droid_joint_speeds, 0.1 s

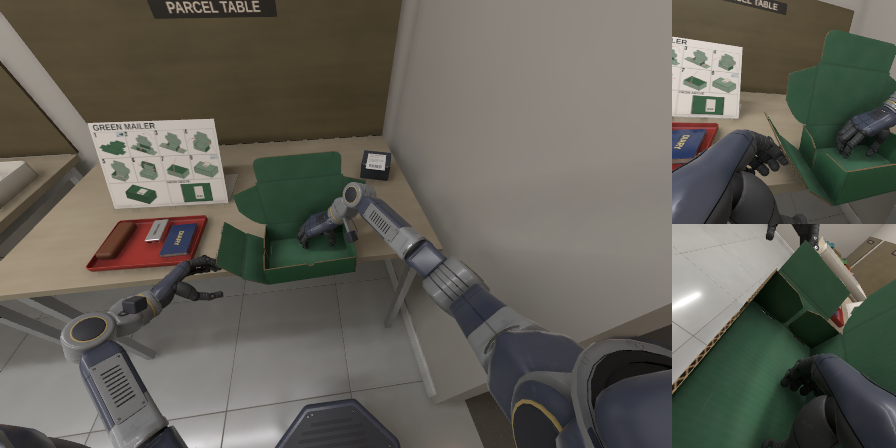R joints 9 55 -50 49 70 -69 -69, 591 -7 838, 12 0 -99, 6 100 1, 65, tips 14 9 124, 21 88 125, 4 91 125, -12 92 122, -27 93 107. L joints 70 5 -30 101 66 -81 -18, 451 254 909, 23 -72 -65, -97 -10 -23, 59, tips 15 -10 124, 21 -84 125, 4 -84 125, -12 -85 121, -28 -87 109. Torso joints 588. Base. Head -6 47. Camera 109 -8 1449, 68 -8 -73, -11 -99 0

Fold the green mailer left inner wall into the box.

[0.00, 0.00, 0.00, 0.00, 0.00, 0.00, 0.00, 0.23, 0.000, 0.000, 0.000, 0.000, 0.000, 0.000, 0.000, 0.000, 0.000, 0.000, 0.000, 0.000, 0.000, 0.000, 0.000, 0.16, 0.39, -0.85, 0.24, -0.01, 0.15, -0.10, 0.38, 0.000, 0.000, 0.000, 0.000, 0.000, 0.000, 0.000, 0.000, 0.000, 0.000, 0.000, 0.000, 0.000, 0.000, 0.000, 0.001, 0.000, 0.000, 0.00, 0.00, 0.00]
